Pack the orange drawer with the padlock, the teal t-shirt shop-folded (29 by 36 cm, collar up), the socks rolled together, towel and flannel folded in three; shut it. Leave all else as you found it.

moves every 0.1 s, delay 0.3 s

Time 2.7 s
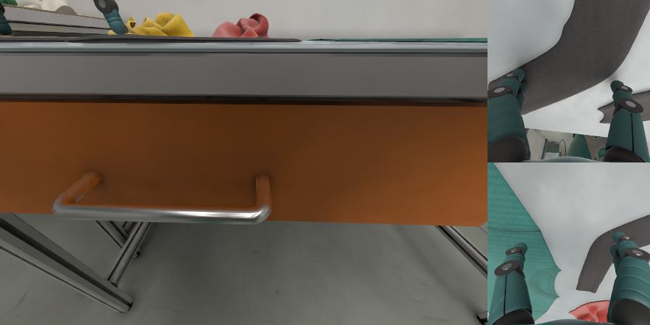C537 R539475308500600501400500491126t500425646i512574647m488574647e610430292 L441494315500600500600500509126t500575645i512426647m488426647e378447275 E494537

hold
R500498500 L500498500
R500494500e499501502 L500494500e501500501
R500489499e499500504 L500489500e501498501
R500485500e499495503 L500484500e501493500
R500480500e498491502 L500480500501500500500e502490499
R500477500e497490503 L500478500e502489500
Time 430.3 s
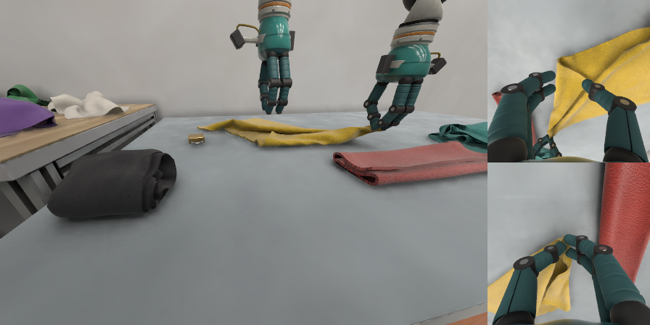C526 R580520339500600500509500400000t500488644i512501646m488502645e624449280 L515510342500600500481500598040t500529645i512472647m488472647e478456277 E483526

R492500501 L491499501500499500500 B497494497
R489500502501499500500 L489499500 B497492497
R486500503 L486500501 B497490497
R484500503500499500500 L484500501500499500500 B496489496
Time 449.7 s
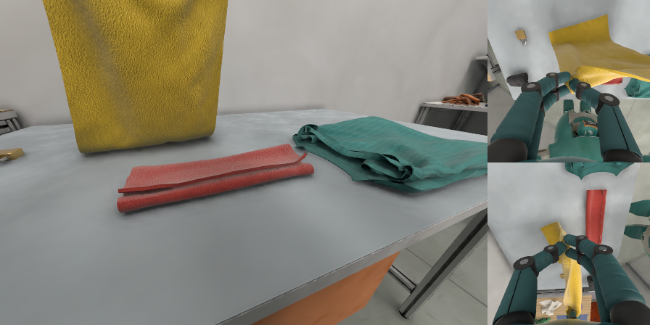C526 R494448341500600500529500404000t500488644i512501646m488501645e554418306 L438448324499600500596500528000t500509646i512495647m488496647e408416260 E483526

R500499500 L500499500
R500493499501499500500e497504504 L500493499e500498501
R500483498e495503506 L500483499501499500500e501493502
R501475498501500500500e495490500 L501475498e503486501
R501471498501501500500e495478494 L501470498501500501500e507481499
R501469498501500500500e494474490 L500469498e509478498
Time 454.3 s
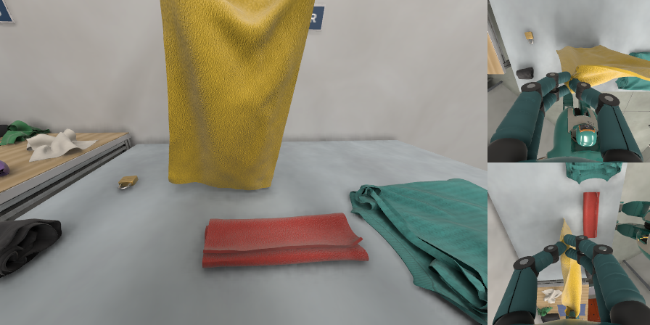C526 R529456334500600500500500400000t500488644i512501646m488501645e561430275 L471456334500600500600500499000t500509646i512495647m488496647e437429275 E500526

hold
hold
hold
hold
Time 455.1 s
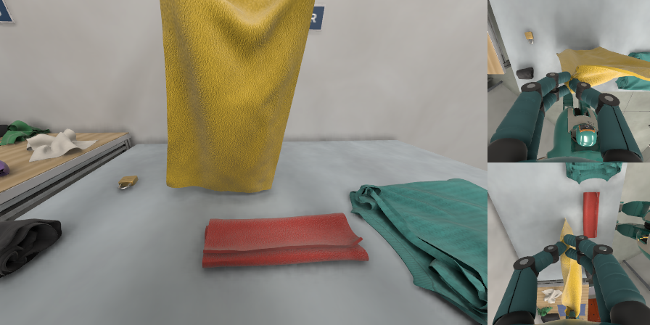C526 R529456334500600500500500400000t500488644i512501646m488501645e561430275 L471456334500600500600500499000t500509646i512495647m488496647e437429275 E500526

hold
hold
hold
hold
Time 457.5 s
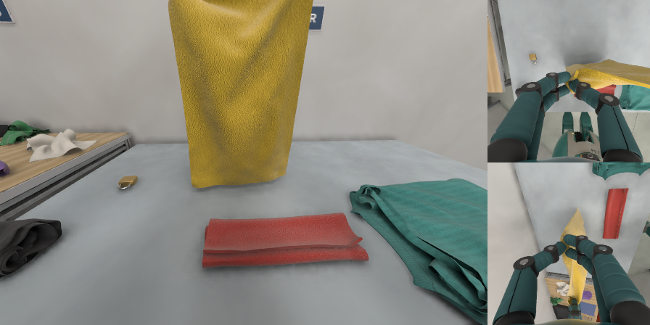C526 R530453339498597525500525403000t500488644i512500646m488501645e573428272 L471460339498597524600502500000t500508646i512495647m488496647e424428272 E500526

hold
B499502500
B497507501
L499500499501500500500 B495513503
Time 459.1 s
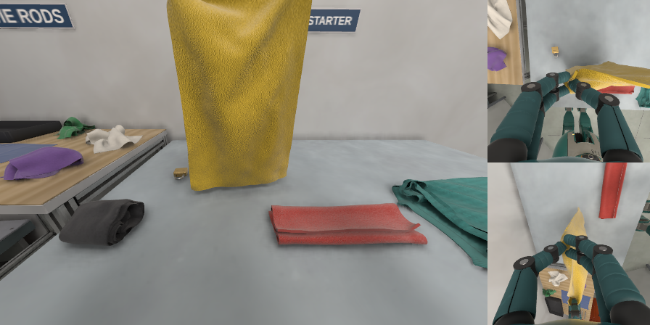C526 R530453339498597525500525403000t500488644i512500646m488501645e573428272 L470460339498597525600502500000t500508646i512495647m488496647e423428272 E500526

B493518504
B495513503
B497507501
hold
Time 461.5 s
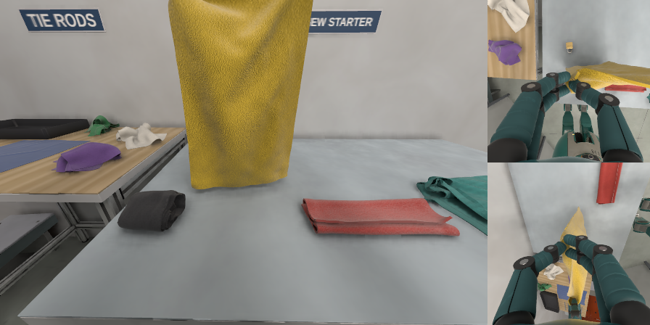C526 R530453339498597525500525403000t500488644i512500646m488501645e573428272 L470460339498597525600502500000t500508645i512495647m488496647e423428272 E500526

hold
hold
hold
hold
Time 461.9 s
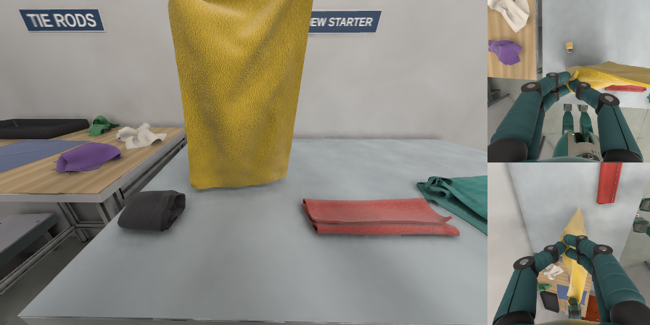C526 R530453339498597525500525403000t500488644i512500646m488501645e573428272 L470460339498597525600502500000t500508645i512495647m488496647e423428272 E500526

hold
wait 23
R500500506 L500500507
R500501511501500499500 L500501514501500499500
R500502515502500499500 L501502519502500499500
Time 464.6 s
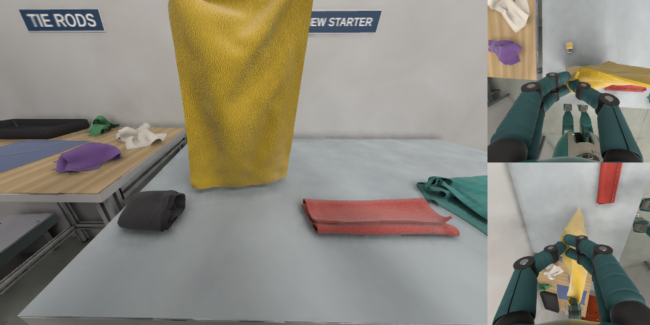C526 R530453339498597525500525403000t500488644i512500646m488501645e573428272 L470460339498597525600502500000t500508645i512494647m488496647e423428272 E500526

R500502517503501499500 L501503521503500499500
R500503513503501499500 L501504516503500499500
R500506507503500499500 L500506509503500499500
R500511498 L500511499502500500500
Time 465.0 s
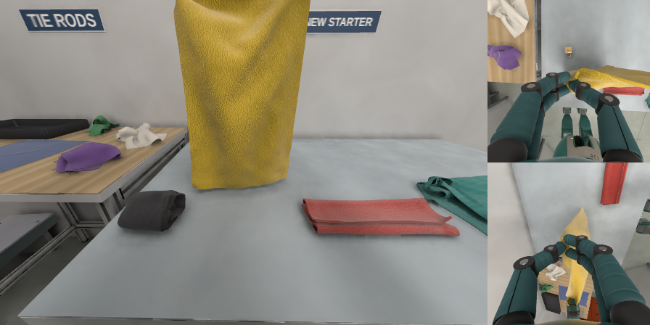C526 R530454345499596527499527404000t500488644i512500646m488501645e568428273 L471461347500596527600500500000t500508645i512494647m488496647e428429274 E500526

R501516491 L500516491
R501518487 L500518487499500500500
R501517486499500500500 L499516486
R500515485498500500500 L499516485498500500500
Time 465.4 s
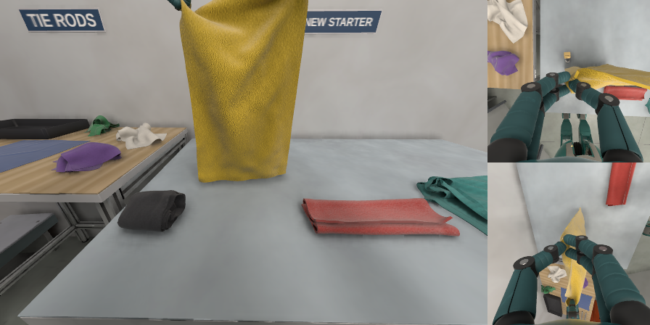C526 R530458345500596529500529404000t500488644i512500646m488501645e572431274 L471466347500596530600500499000t500508645i512494647m488496647e425432274 E500526

R499515485497500500500 L500515484498500500500
R500515485e512503498 L500515484497500500500
R501516485497500500500e513503497 L500515484497500500500
R501514484 L500514484498500500500
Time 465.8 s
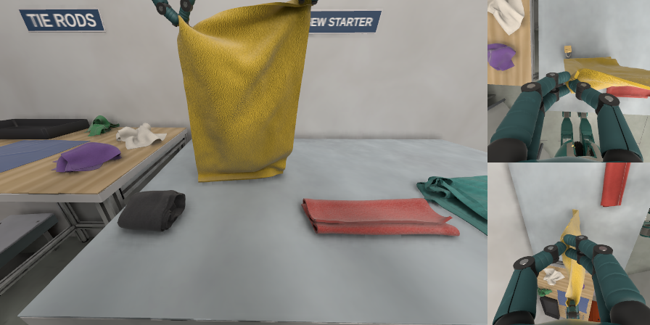C526 R530466338501596527500527404000t500488644i512500646m488501645e580434273 L471474340500596527600500499000t500508645i512494647m488496647e418434274 E500526

R500515483497500500500 L500514484498500500500
R500513483 L500513483497500500500
R501514484497500500500 L500514482497500500500
R500514483 L500513482498500500500
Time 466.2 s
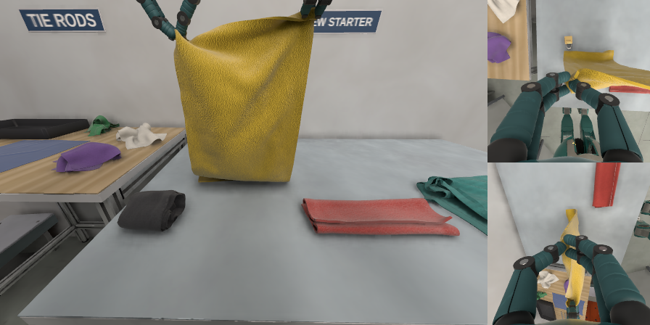C526 R530472331501597524500524403000t500488644i512500646m488501645e585435272 L471479333500597524600500499000t500508645i512494647m488496647e413436273 E500526

R500514483498500500500 L500513483498500500500
R500513483497500500500 L499513483497500500500
R500513483 L499513482497500500500
R500514483498500500500 L500513482498500500500
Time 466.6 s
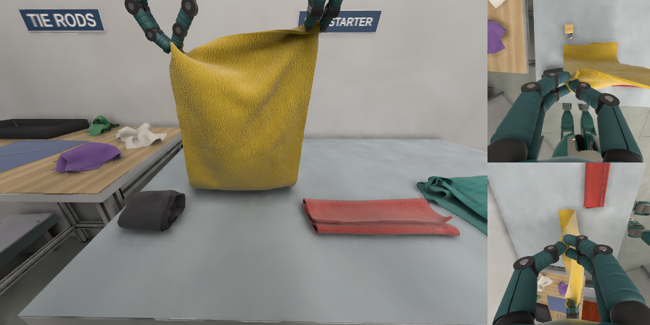C526 R530479323501598521500521402000t500488644i512500646m488501645e590438271 L471486325500598521600500499000t500508645i512494647m488496647e409437271 E500526

R501514483497501500500 L500514482498500500500
R501514483497501500500 L500514483497500500500
R500514483497500500500e507502497 L500514483497500500500
R500514484 L500514483497500500500
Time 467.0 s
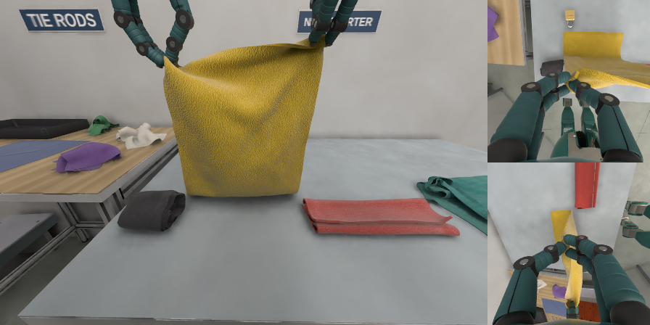C526 R530484316501598518499518402000t500488644i512500646m488501645e594440270 L471492318500598518600500499000t500508645i512494647m488496647e405439270 E500526

R500514484498500500500 L500514483
R500514484497500500500 L500514484498500500500e495501498
R500514484497500500500 L500514484497500500500
R500515484498500500500 L500514483497500500500
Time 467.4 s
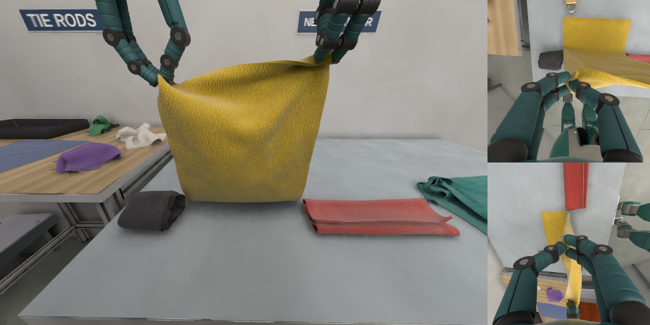C526 R530491309501599515499515401000t500488644i512500646m488501645e597442269 L471498310500599514600500499000t500508645i512494647m488496647e402441270 E500526

R500514484498500500500 L500514483498500500500
R500514484497500500500 L500514484498500500500
R501514484497500500500 L499514484497500500500
R501514484498500500500 L500514484497500500500
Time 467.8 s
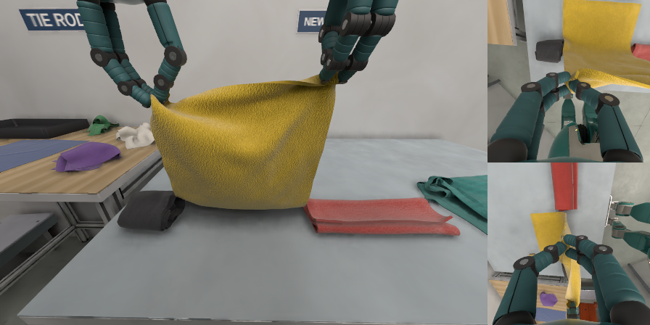C526 R530497302500599511499511401000t500488644i512500646m488501645e599444269 L471504302500599511600500499000t500508645i512494647m488496647e400442269 E500526

R500515484498500500500 L500514483497500500500
R500515484497500500500e503503498 L500515483
R500514484497500500500 L500515484498500500500
R500514484498500500500 L500513484498500500500
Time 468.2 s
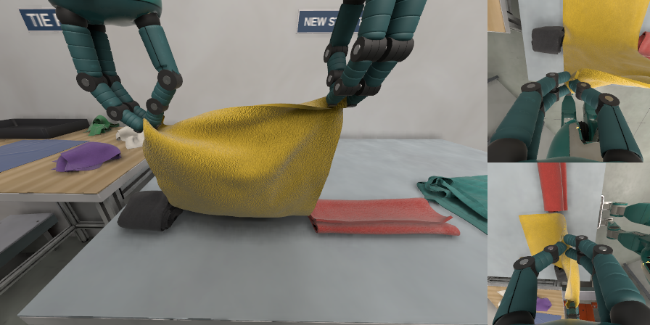C526 R530503294500600508499508400000t500488644i512500646m488501645e601447269 L471510295500600507600500499000t500508645i512494647m488496647e399445269 E500526

R500516484497500500500 L500515483497500500500
R500514484497500500500 L500514484497500500500
R500514484 L499514484
R501514485498500500500 L500513484498500500500
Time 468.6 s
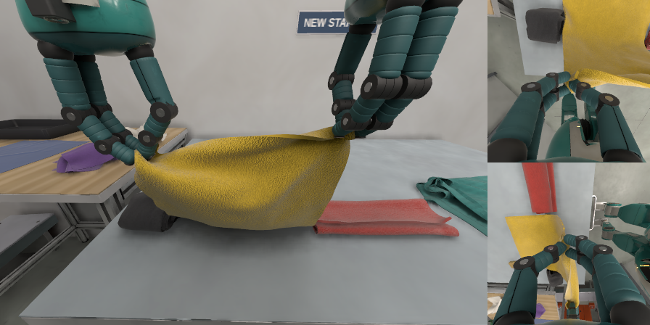C526 R530511286500600504499504400000t500488644i512500646m488501645e602450268 L471518287500600504600500499000t500508645i512494647m488496647e398448269 E500526

R501512486498500500500 L500512486498500500500
R500509489498500500500 L500510489498500500500
R500507493 L500507492
hold
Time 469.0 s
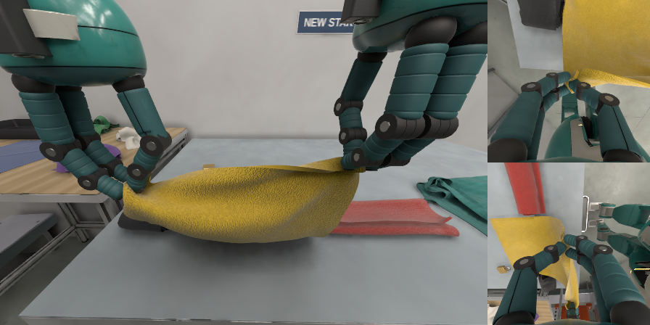C526 R530516280500600501499501400000t500488644i512500646m488501645e603452268 L471523281500600501600500499000t500508645i512494647m488496647e397451269 E500526

R500501499
hold
hold
hold
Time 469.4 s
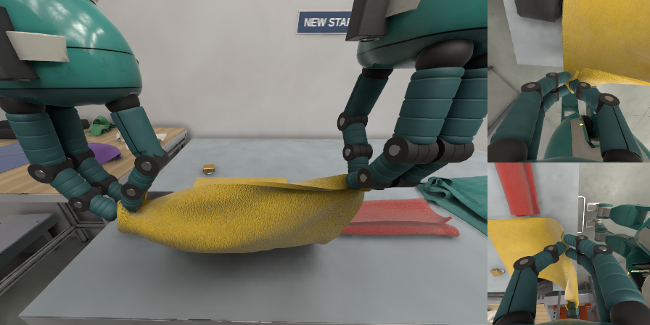C526 R530518278500600500500500400000t500488644i512500646m488501645e603453268 L471525279500600500600500499000t500508645i512494647m488496647e397452269 E500526

hold
hold
R499499500 L499500499
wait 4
E500508
E500530
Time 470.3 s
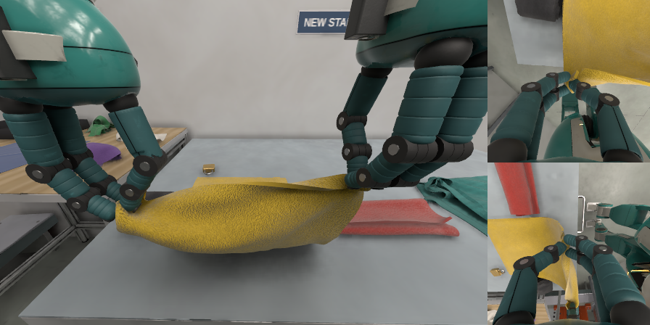C526 R530518278500600500500500400000t500488644i512500646m488501645e603453269 L470525278500600500600500499000t500508645i512494647m488496647e397452269 E500526

E500554
E500567
E500556
hold
hold
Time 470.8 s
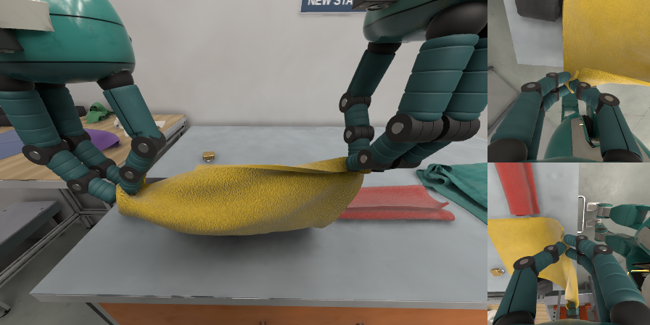C534 R530514279500600500500500400000t500488644i512500646m488501645e603450270 L470521279500600500600500499000t500508645i512494647m488496647e397448270 E500534

hold
hold
hold
hold
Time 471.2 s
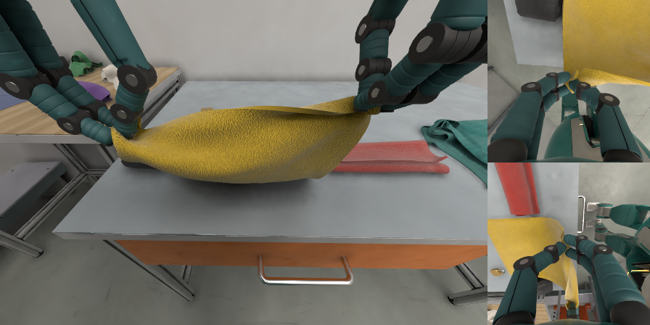C543 R530510281500600500500500400000t500488644i512500646m488501645e603446271 L470517281500600500600500499000t500508646i512494647m488496647e397444272 E500543

hold
R500504500499500500500 L500503500
R500508500498500500500 L500506501
R501512501497500500500 L501510501
R501515502497500500500 L501512501
R501517502497500500500 L500514502
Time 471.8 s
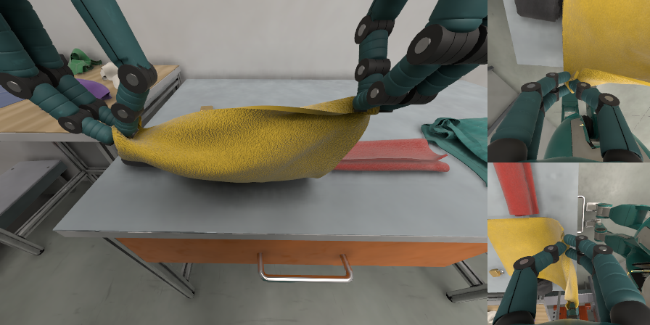C543 R530512281500600499500499400000t500488644i512500646m488501645e603447272 L470518281500600500600500499000t500508646i512494647m488496647e397445272 E500543

R500517503496500501500 L500514503e503505503
R500516504495501501500e499508503 L500514503500499501500
R500516504495500500500e497507503 L501513504
R500515506495500500500 L501512506500500502500
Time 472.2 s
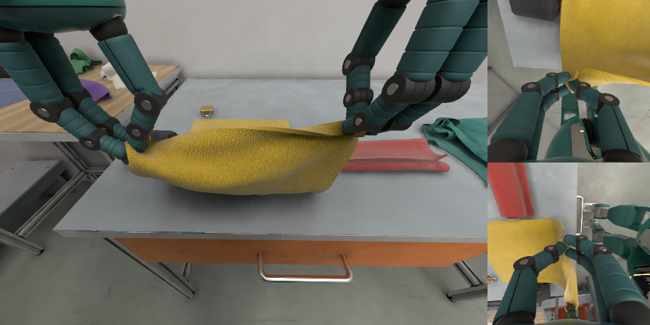C543 R530519282500600493500493400000t500488644i512500646m488501645e603452273 L470524282500600500600500499000t500508646i512495647m488496647e398447273 E500543

R500514508495500500500 L500511508500500503500
R500514510494500500500 L500511509500500504500
R500513512494500500500 L501510512500500504500
R500512514495500500500 L501509514500500503500
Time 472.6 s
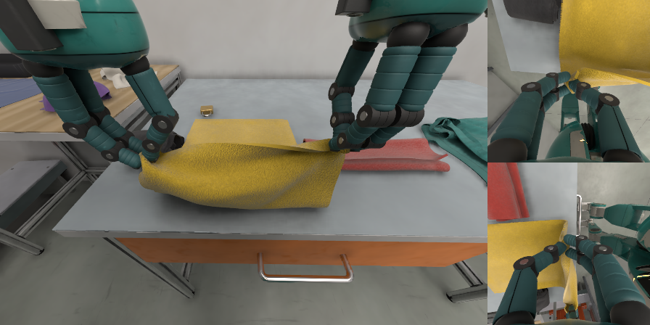C543 R530526284500599485499485401000t500488644i512500646m488501645e601456274 L471530285497600500600503500000t500508646i512494647m488496647e401450275 E500543

R500512515495500500500 L501509514500500503500
R500512516494500500500 L501509515501500504500
R499512517494500500500 L501510516500500504500
R500512517494500500500 L501509516500500503500
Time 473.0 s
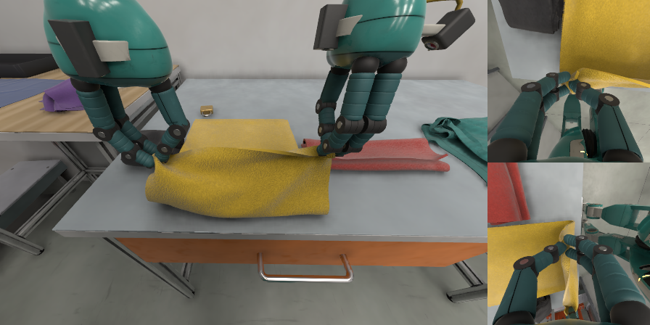C543 R530531290500597476499476403000t500488644i512501646m488501645e598460276 L471534290492600500600508500000t500508645i512494647m488496647e405453278 E500543

R500512516495500500500 L500509515500500503500
R499512515495500500500 L500509514500500504500
R499512514494500500500 L501509514500500504500
R500512514494500500500 L501510514501500504500
